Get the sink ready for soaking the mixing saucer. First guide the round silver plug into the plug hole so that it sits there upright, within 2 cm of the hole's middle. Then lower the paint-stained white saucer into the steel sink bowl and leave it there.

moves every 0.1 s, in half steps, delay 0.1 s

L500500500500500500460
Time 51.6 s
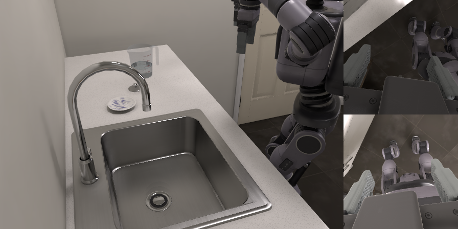C532 R574594583499600500547500588094e611563640 L560592495500600500547500588094e585560432

L484516483503500505460e504524487
L459540456505498510460e502570465
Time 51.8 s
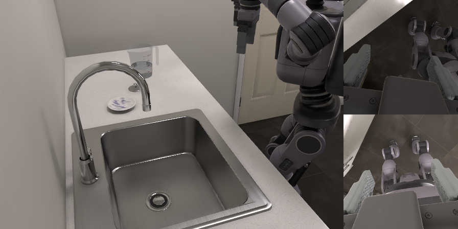C532 R574594583499600500547501588094e611563640 L559593494499600500547500588094e585562431

L446556445507498511500e484606464
L444556459505500510467e478598476
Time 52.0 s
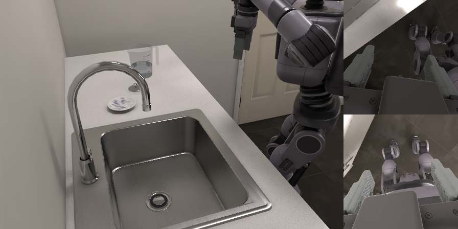C532 R574594583499600500547501588094e611563640 L553599488495600504546499589054e584573427

L445550474503500511500e500554485
L437552487505500512500
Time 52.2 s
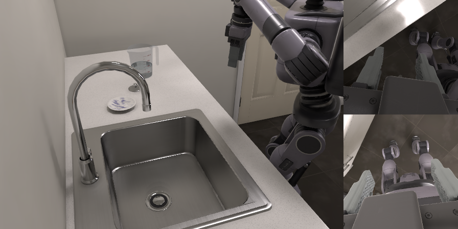C532 R574594583499600500547501588094e611563640 L547604486491599505547500588054e583580425

L423556499506498514500
L407560515506498514500
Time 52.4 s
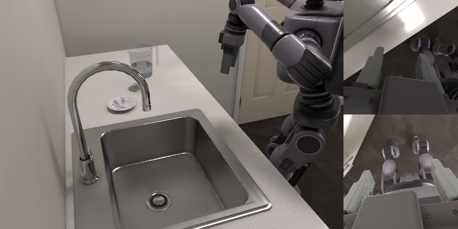C532 R574594583499600500547501588094e611562640 L540610486487599507546500589050e584581425

L402556532506500514500
L404548545506500514500
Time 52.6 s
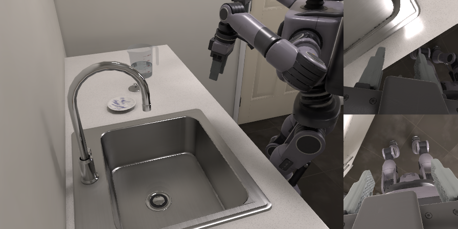C532 R574594583499600500547501588094e611563640 L530616489482598509546500589050e578584426

L407542555508500515500
L409538562508498515500
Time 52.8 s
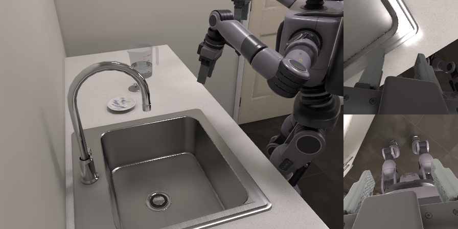C532 R574594583499600500547501588094e611562640 L520621494478597512547500588050e569593431

L412534567506498514500
L412530573506498514500e430572570
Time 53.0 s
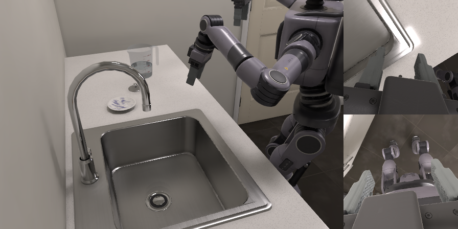C532 R574594583499600500547500588094e611562640 L512624501473595514546500589050e561602437

L414528576506500514500
L415526576506500514500
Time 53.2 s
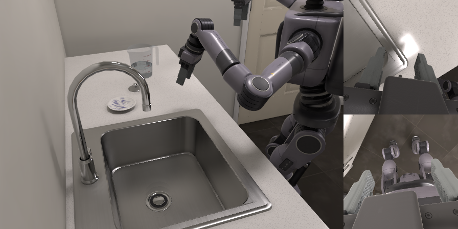C532 R574594583499600500547500588094e611562640 L503627509469594516546500589050e554608445

L419526577508498513500
L418524581508498513500
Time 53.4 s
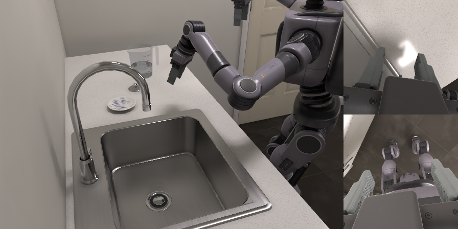C532 R574594583499600500547500588094e611562640 L494630517465592518546500589050e549612453

L420522582507498513500
L422522582507498513500
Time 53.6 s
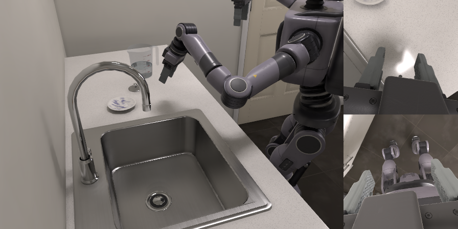C532 R574594583499600500547500588094e611562640 L486632526461590520546500589050e545614461

L424522583507498513500
L424524583507500513500
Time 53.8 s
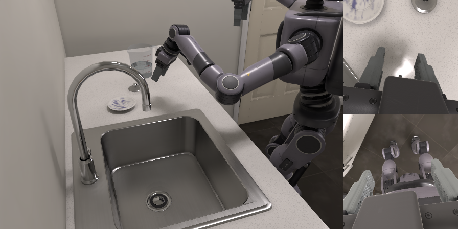C532 R574594583499600500547500588094e611562640 L478634534457588521545500589050e542615470

L424524583507500513500
L430528577507498511500
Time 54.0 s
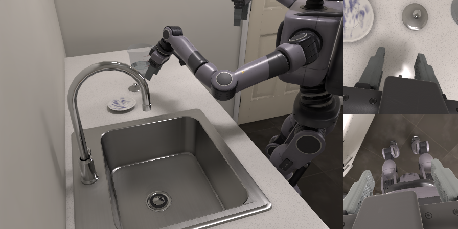C532 R574594583499600500547500588094e611562640 L470637543454586523546500589050e539616478

L437532566507498511500
L457526543
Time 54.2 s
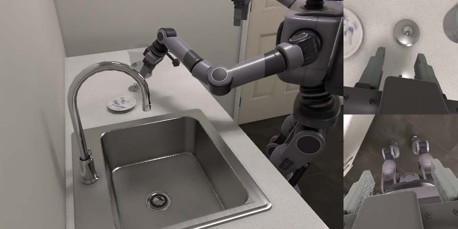C532 R574594583499600500547500588094e611562640 L464640551451584525545500589050e538615486

L479512519
hold
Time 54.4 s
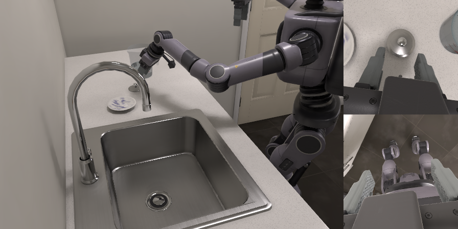C532 R574594583499600500547500588094e611562640 L462641553450583525545500589050e538615489

L499502497
hold
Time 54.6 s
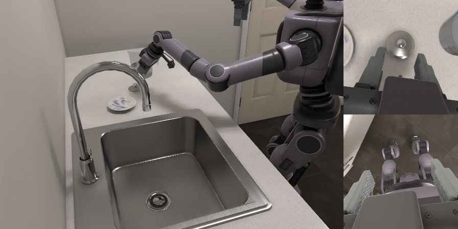C532 R574594583499600500547500588094e611562640 L461641553450583525545500589050e538615489

hold
hold
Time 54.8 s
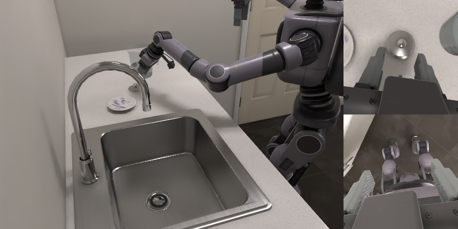C532 R574594583499600500547500588094e611562640 L461642553450583525545500589050e538615489

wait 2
L482528509500492500500
L467552519500486500500
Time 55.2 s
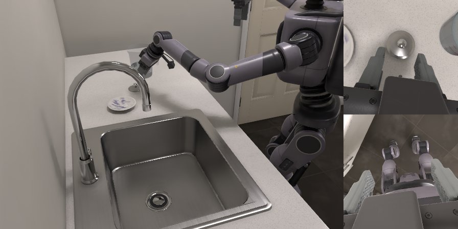C532 R574594583499600500547500588094e611562640 L461642553450583525545500589050e538616490

L463560524500488500500
L467550519500490500500
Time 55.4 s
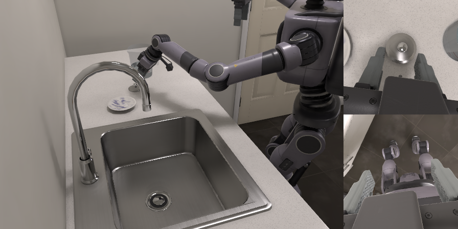C532 R574594583499600500547500588094e611562640 L457649555449583522540500592050e538616496

L475538513
L481530509
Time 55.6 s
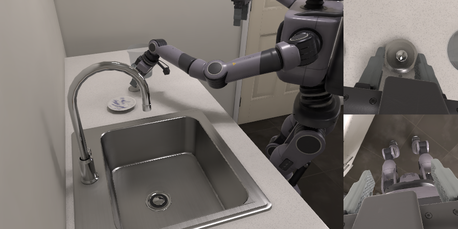C532 R574594583499600500547500588094e611562640 L454654557448583521537500593050e538616500

L488516505
hold
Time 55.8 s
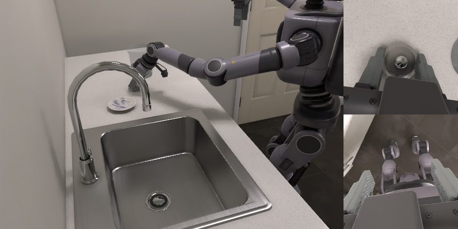C532 R574594583499600500547500588094e611562640 L452656558448583520537500593050e538615502

hold
hold
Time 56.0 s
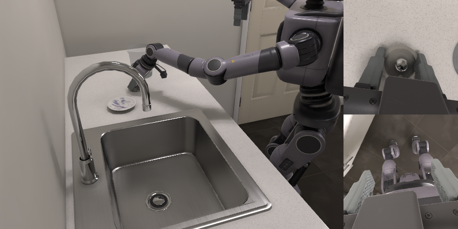C532 R574594583499600500547500588094e611562640 L452656558448583521537500593050e538615503

hold
L500500500500500500460
L500500500500500500460
L500500500500500500460
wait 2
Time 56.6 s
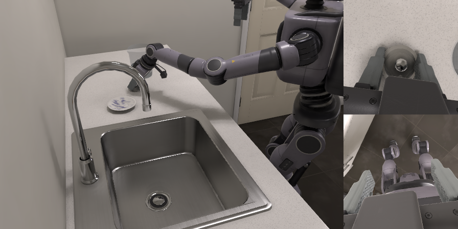C532 R574594583499600500547501588094e611562640 L452656558448583521537500593039e538615503

L500500500500500500477
L501496498
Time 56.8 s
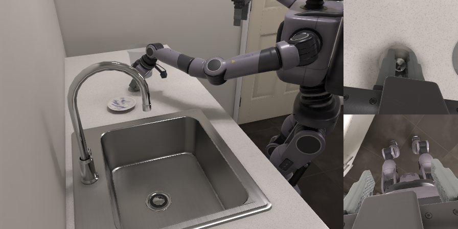C532 R574594583499600500547501588094e611562640 L452656558448583521537500593019e538615503

L502470494
L504442487500498500500
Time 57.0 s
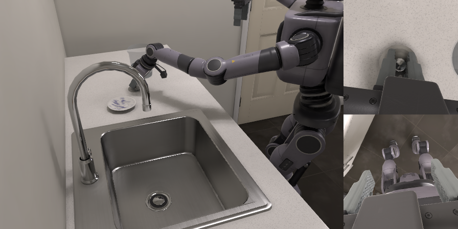C532 R574594583499600500547500588094e611562640 L452656558448583520537500593019e538615502

L512436454500494500500
L519450418500492500500
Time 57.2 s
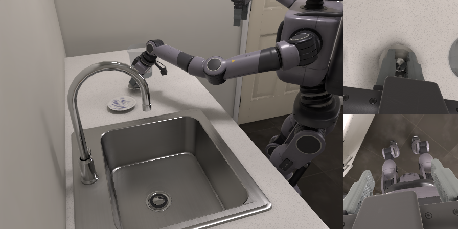C532 R574594583499600500547501588094e611562640 L453649556448583520536500593019e537613497

L525468395500490500500
L528480391500490500500
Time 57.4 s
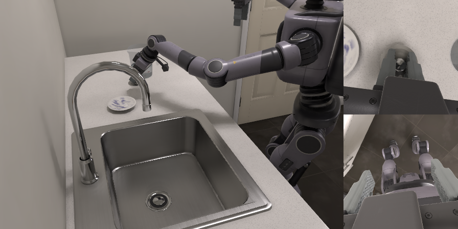C532 R574594583499600500547501588094e611562640 L455644546447583518533500594019e538614486

L530490392501490498500
L528496391501490498500
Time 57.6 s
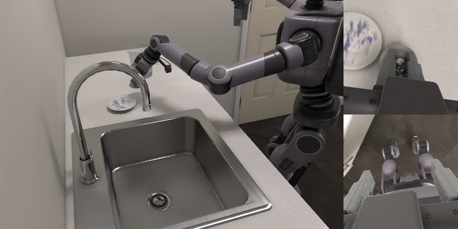C532 R574594583499600500547501588094e611562640 L458642535446582516529500596019e540615475

L528504389498490499500
L529508387498490499500
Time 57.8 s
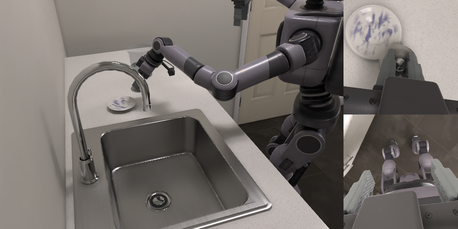C532 R574594583499600500547501588094e611562640 L461642523445583515526500597019e543615465

L530512392501490498500
L530514392501490498500
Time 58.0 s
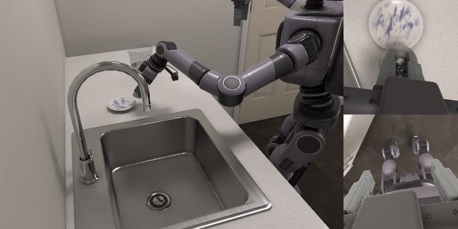C532 R574594583499600500547501588094e611562640 L464643512445583512522500598019e548614455

L530520392500490500500
L527522393500490500500
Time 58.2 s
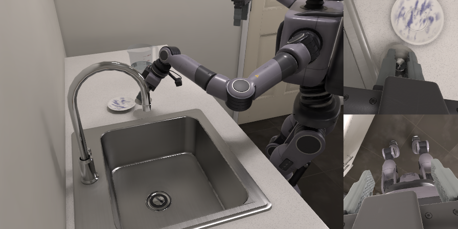C532 R574594583499600500547501588094e611562640 L467644500445583511519500598019e554611447

L529526394500490500500
L528526396500490500500
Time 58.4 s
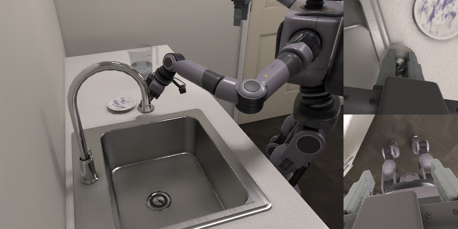C532 R574594583499600500547501588094e611562640 L470647489444583509515500599019e560607439

L528532398498490499500
L526536397500488500500
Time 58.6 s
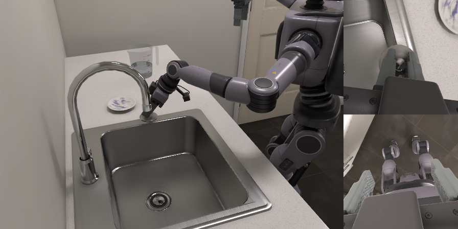C532 R574594583499600500547501588094e611562640 L473650478444583507511500599019e566601433

L525540399500488500500
L525542399500490500500
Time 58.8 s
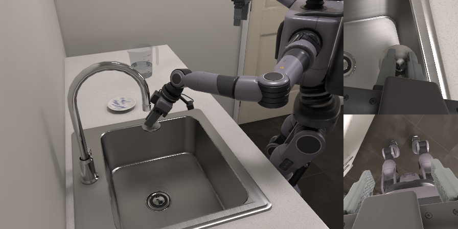C532 R574594583499600500547501588094e611562640 L476654467444583504507500600019e570594430

L527548401500490500500
L524552403500488500500
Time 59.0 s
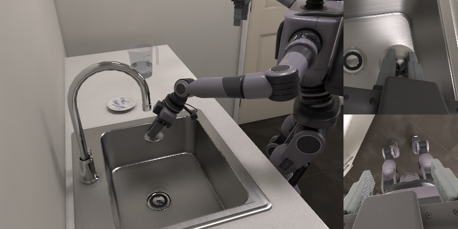C532 R574594583499600500547501588094e611562640 L478659457444583502504500600019e573588429

L523558407500488500500
L520564408498490499500
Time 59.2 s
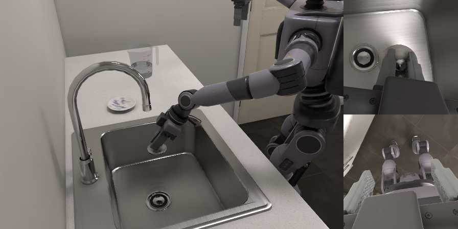C532 R574594583499600500547501588094e611562640 L481665447444583500500499600019e574586428

L518572416498490499500
L514578427500490500500
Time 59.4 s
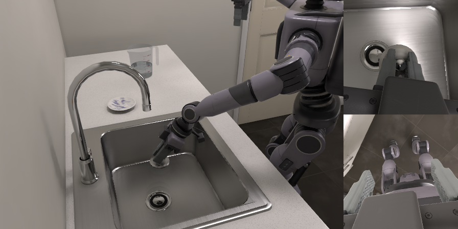C532 R574594583499600500547501588094e611562640 L483672438444583498496500600019e574587428

L507582444500490500500
L501576463500492500500
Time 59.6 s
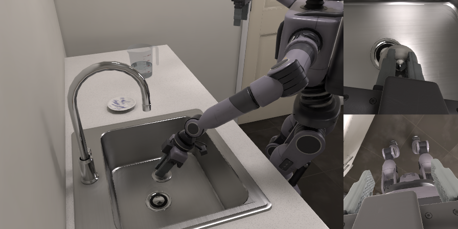C532 R574594583499600500547501588094e611562640 L485680430444583496493500600019e572591429

L499548483498494499500
hold
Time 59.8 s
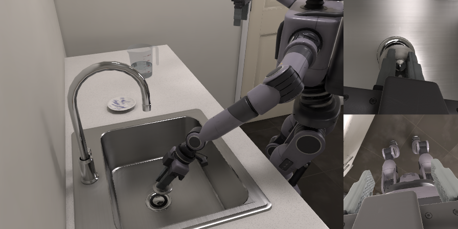C532 R574594583499600500547501588094e611562640 L485688428444583495490500600019e571596430

hold
L500498500
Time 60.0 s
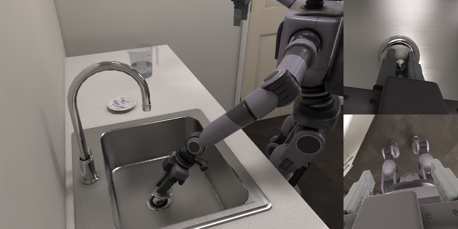C532 R574594583499600500547501588094e611562640 L485689427445583494489500599019e571596430

hold
hold
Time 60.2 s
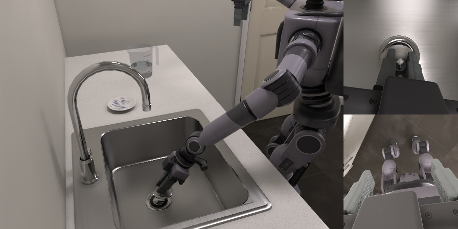C532 R574594583499600500547500588094e611562640 L485689427445583494489500599019e571596430

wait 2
L499498502
hold
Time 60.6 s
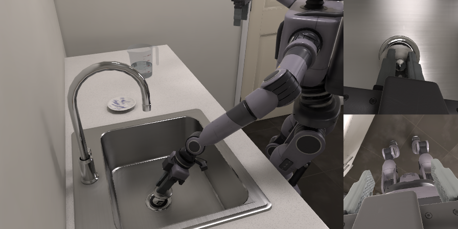C532 R574594583499600500547500588094e611562640 L485689427445583494489500599019e571596430

hold
hold
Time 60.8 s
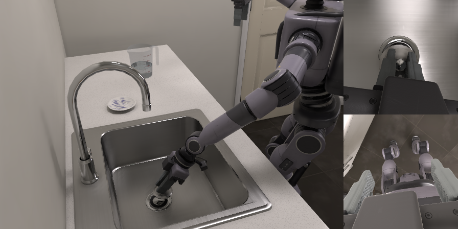C532 R574594583499600500547500588094e611562640 L485689427445583494489500599019e571596430

L489530501
L480560502
